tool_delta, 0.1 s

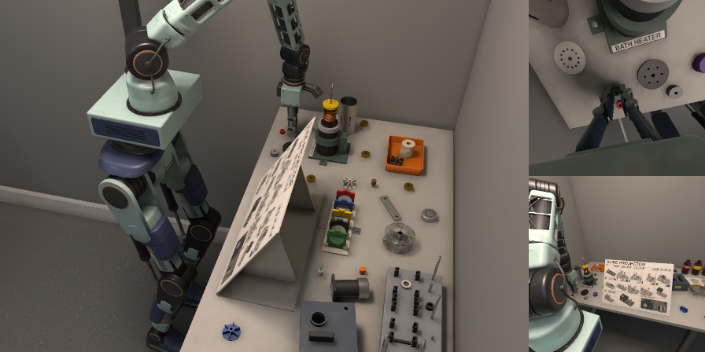R 87 1085 1453, 0 100 1, -25 1 -97, 14. Base. Camera 1109, 0 66 75, 100 0 0

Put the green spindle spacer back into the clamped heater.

R500500497500500500486 B500500500
